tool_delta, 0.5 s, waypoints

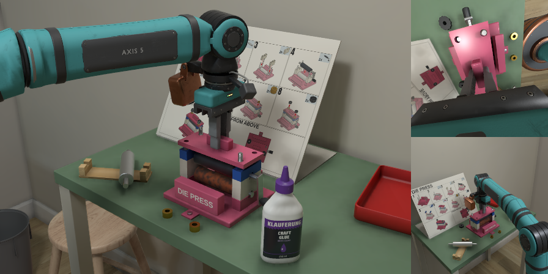R 28 440 966, 0 100 0, -65 0 -76, 18. Camera 578, 0 41 91, 100 1 0

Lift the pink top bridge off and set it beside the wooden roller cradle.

R483497384500500500491
